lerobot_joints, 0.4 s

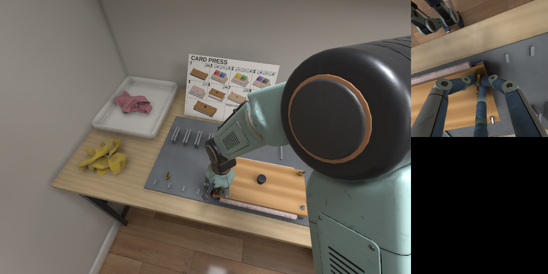R joints -36 29 120 -10 26 1, 330 247 81, 0 -1 -100, 73 68 0, 10, tips 0 -16 146, 9 6 145, -7 9 147. Torso joints 293. Base. Camera 45 228 738, 60 14 -79, 23 -97 0
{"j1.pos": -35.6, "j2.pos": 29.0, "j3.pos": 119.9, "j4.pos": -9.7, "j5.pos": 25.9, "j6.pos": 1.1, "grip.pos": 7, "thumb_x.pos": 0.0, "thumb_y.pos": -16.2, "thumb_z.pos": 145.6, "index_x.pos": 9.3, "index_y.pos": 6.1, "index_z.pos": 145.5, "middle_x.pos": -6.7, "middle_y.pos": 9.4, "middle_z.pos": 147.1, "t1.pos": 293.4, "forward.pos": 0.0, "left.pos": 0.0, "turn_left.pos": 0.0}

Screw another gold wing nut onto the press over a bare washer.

{"j1.pos": -35.5, "j2.pos": 28.9, "j3.pos": 120.3, "j4.pos": -9.6, "j5.pos": 25.9, "j6.pos": 51.2, "grip.pos": 0, "thumb_x.pos": 0.0, "thumb_y.pos": -7.4, "thumb_z.pos": 141.5, "index_x.pos": -2.5, "index_y.pos": -1.4, "index_z.pos": 138.5, "middle_x.pos": 5.3, "middle_y.pos": -5.5, "middle_z.pos": 137.1, "t1.pos": 293.3, "forward.pos": -0.1, "left.pos": 0.0, "turn_left.pos": 0.0}
